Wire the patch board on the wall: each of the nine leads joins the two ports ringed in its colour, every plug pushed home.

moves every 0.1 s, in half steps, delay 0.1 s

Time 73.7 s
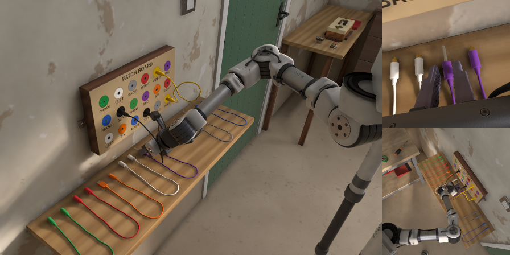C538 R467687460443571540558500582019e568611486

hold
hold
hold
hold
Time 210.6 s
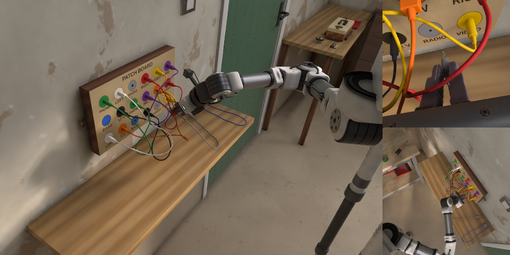C538 R491658480442571540557500582010e608628494

R473490501
hold
R500498500
hold
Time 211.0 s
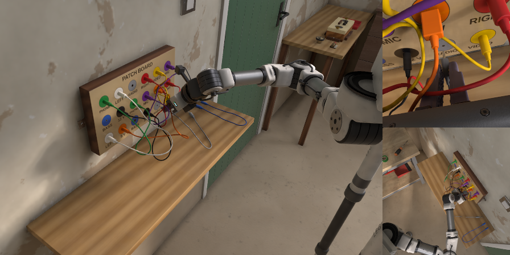C538 R486656480442571540557500582010e601626494

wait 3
R499502502
R497504505
R494504508
R491500509
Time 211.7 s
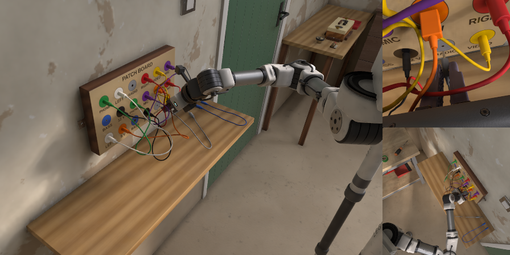C538 R486656481442571540557500582010e601626494

R490500507
R490500507
R490500507
R489500510
